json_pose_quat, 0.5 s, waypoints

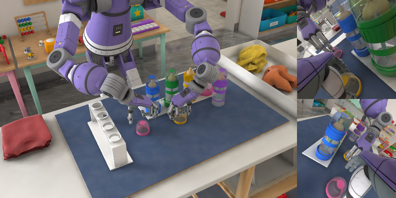R 558 -132 82, 0 1 -100, 9 100 1, 80, tips 15 -1 124, 23 95 125, 6 94 125, -10 41 66. L 574 36 39, 0 -1 -100, 19 98 -1, 49, tips 15 -12 125, 24 -76 126, 6 -76 126, -10 -40 66. Base. Camera 1401 -518 841, -73 36 -58, 47 88 -4
{"right": {"position": [0.558, -0.132, 0.082], "rotation": [0.001, 0.044, 0.999, 0.006], "gripper": 0.080, "thumb": [0.015, -0.001, 0.124], "index": [0.023, 0.095, 0.125], "middle": [0.006, 0.094, 0.125], "ring": [-0.010, 0.041, 0.066]}, "left": {"position": [0.574, 0.036, 0.039], "rotation": [0.001, -0.094, -0.996, 0.004], "gripper": 0.049, "thumb": [0.015, -0.012, 0.125], "index": [0.024, -0.076, 0.126], "middle": [0.006, -0.076, 0.126], "ring": [-0.010, -0.040, 0.066]}, "base": [0.000, 0.000, 0.000]}

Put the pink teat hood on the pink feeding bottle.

{"right": {"index": [0.023, 0.095, 0.126], "ring": [-0.010, 0.040, 0.066]}, "left": {"position": [0.574, 0.037, 0.034], "rotation": [0.000, -0.094, -0.996, -0.002], "gripper": 0.034, "thumb": [0.015, -0.025, 0.123], "index": [0.023, -0.072, 0.125], "middle": [0.006, -0.071, 0.124], "ring": [-0.010, -0.040, 0.063]}}
